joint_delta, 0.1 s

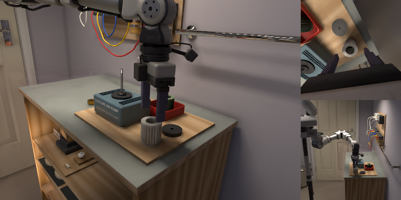R joints -38 97 96 123 87 81 -49, 614 -161 100, 0 0 -100, -58 -81 0, 78. Torso joints 652. Camera 211 -383 294, 82 46 -35, 51 -86 4

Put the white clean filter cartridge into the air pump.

R501494511497511494501500
